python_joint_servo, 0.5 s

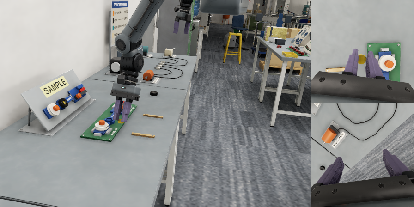R joints -16 107 1 130 -63 1 -24, 339 -409 306, 8 3 -100, -38 -92 -6, 94. L joints 62 90 -117 107 -41 -36 12, 207 596 87, 0 38 -92, 100 1 0, 22. Torso joints 567. Base. Camera -288 1481 508, 36 -87 -33, -92 -40 6
right.servo_j([-0.280, 1.869, 0.021, 2.268, -1.099, 0.020, -0.427])
right.gripper.move(0.094)
left.servo_j([1.090, 1.576, -2.048, 1.866, -0.716, -0.620, 0.211])
left.gripper.move(0.022)
torso.move(0.567)
base.move(0.000, 0.000, 0.000)

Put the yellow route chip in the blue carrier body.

left.servo_j([1.083, 1.425, -1.998, 1.917, -0.609, -0.738, -0.215])
left.gripper.move(0.000)
